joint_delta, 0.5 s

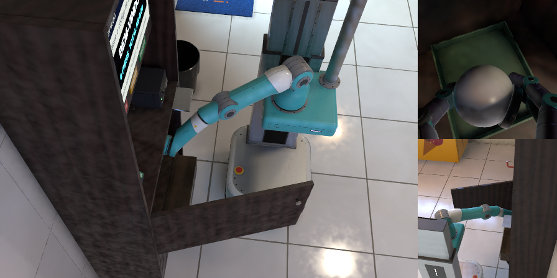R joints 59 94 36 135 -48 21, 258 -579 640, -29 -59 -75, -90 43 1, 55, tips 0 -37 122, 10 29 123, -10 36 123. Torso joints 489. Camera 1223 -217 2234, -55 -5 -83, -12 99 2

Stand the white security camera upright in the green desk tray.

R504508486512505483485t500527494i500485497m500474495
